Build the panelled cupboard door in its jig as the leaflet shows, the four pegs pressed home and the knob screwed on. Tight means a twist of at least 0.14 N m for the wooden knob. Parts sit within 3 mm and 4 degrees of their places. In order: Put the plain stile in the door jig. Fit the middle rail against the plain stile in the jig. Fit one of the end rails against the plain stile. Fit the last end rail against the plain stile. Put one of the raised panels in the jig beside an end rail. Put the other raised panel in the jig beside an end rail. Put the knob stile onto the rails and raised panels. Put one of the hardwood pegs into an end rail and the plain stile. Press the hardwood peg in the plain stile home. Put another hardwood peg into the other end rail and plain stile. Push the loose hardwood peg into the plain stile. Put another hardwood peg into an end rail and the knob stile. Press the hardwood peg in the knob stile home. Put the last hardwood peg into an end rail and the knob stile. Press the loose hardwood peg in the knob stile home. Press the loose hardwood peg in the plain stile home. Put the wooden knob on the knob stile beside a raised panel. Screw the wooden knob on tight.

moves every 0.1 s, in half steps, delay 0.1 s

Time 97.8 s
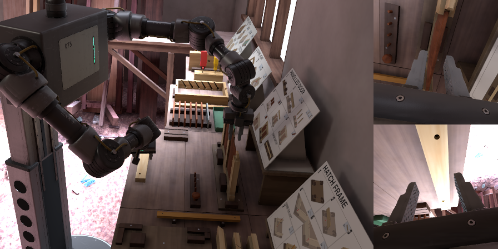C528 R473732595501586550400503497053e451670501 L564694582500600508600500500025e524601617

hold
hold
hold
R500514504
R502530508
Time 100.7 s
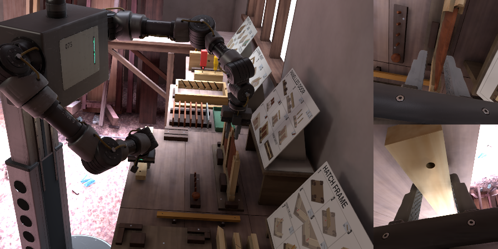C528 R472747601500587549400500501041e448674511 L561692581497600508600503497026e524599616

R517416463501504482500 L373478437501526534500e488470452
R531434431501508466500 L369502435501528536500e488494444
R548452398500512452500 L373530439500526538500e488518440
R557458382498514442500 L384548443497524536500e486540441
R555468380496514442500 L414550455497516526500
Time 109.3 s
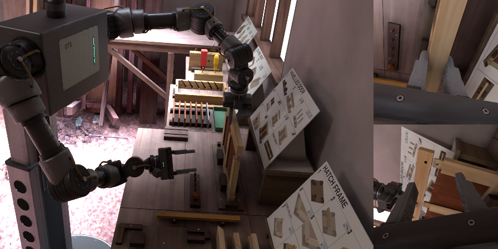C528 R525697546599490514515588456056e428685486 L564688602500600500600500500021e524592641

L498506502
L498504504
L498504500
L500504496
L500504496
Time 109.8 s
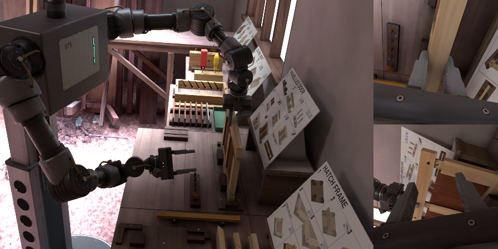C528 R525697546599490514515588456056e428685486 L564690602500600500600500500021e524594641

L500502500
hold
hold
hold
L498504500
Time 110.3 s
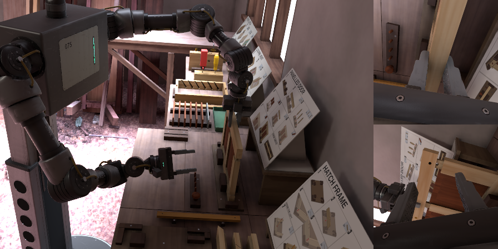C528 R525697546599490514515588456056e428685486 L565691602500600500600500500021e524594640

L500508498
L500514500e502506492
L500516500e502504492
L498518500
L498518500
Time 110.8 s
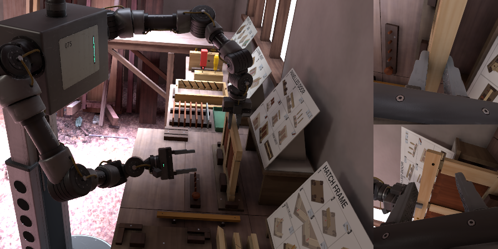C528 R525697546599490514515588456056e428684487 L565693602500600500600500500021e525595639

L500512500
L500506500
L500506500
hold
L500506500500500500500
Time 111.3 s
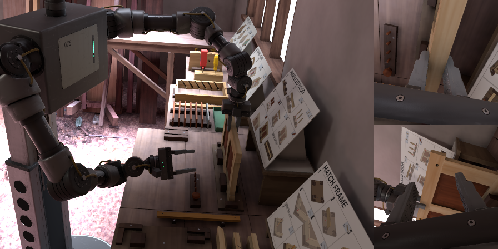C528 R525697546599490514515588456056e428684487 L564696602500600500600500500021e525597639

hold
hold
L500508500500500500515
hold
hold
hold
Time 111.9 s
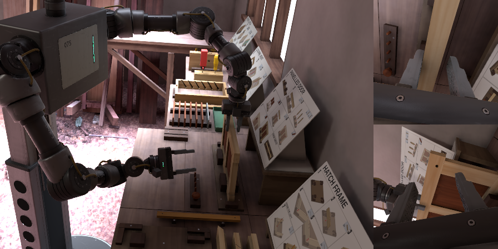C528 R525697546599490514515588456056e428684487 L564696602500600500600500500036e525597639

L502500500
L502488500
L500466500
L496438498
L480428495496508502500
L455430486488520504500
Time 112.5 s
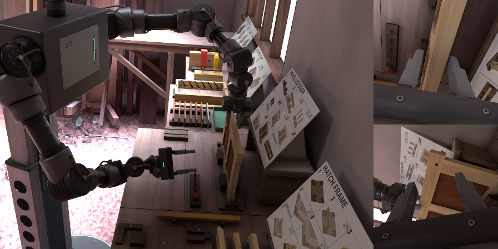C528 R525697546599490514515588456056e428684487 L564690602500600500600500500036e524593641

L429466479480532509486
L411514472474540511500e487506565
L409568474474540511500e494542548
L419600475476536509500e498566538
Re500500500 L433616477478528505500e501580522
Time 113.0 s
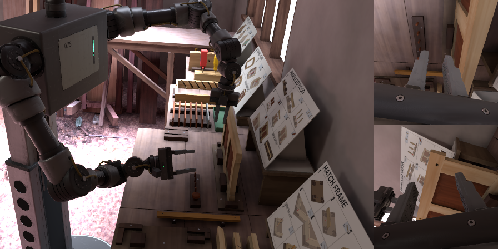C528 R525697546599490514515588455056e428685486 L548687597492599485596504474022e522591653

L441630482480524505500e502586510
L451628484484520503500e502588496
L458632490486518501500e498596492
L468616489488514500500e494584490
L478590493492510500500
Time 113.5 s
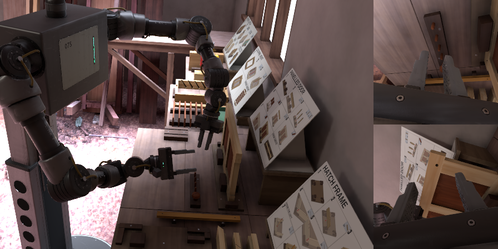C528 R525697546599490514515588456056e428685486 L534717592484595473589502454022e522612654

L488554496
L494524498498502498500
hold
hold
hold
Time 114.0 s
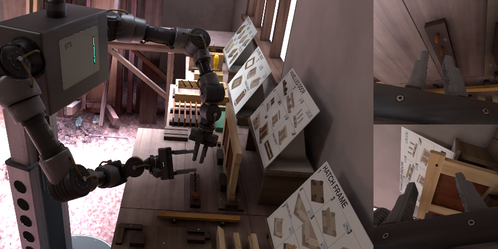C528 R525697546599490514515588456056e428685486 L530730591483594470587500450022e521621653

L500512498
L498526494
L494544492
L494552490
L494552490
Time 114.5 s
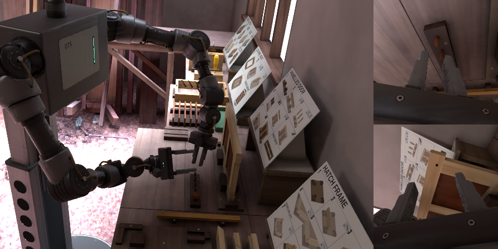C528 R525697546599490514515588456056e428685486 L530734591483594470586500450022e521625651

L496542490
L496530492
L496520496
L500510498
hold
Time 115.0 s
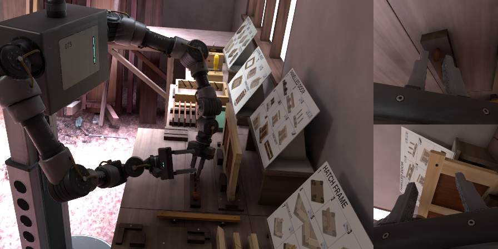C528 R525697546599490514515588456056e428685486 L529744589483594470586500450022e520632646

hold
L498500500500500502478
hold
hold
hold
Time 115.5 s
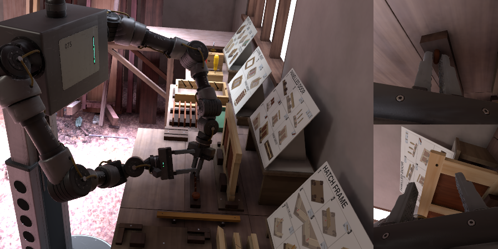C528 R525697546599490514515588456056e428685486 L529745589482594470587500450007e519633646

hold
hold
L500492500
L500480502500500498500
L502460506500502494500e507464520
L505444514502506488500e507448530
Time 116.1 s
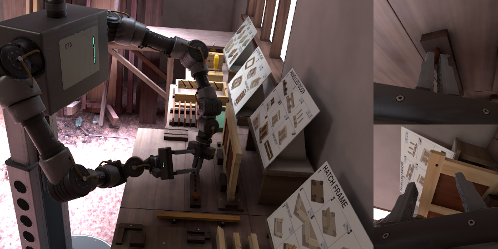C528 R525697546599490514515588456056e428685486 L529744589482594470587500450006e520632647

L511442536503514470500e498450558
L518450559504524452500e485464583
L525468577507532436500e470488599
L532480587513536427500e460502600
R500500500 L530494591519536427500e450524596
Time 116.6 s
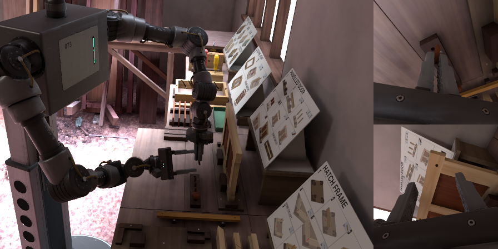C528 R525697546599490514515588456056e428685486 L533731599508596473574476437006e518622663

L532500589525534427500e445534586
L529508581529530433500e445546570
L525512579531526437500e444552558
L523516573532522443500e444564544
L521520575534518447500e443578528
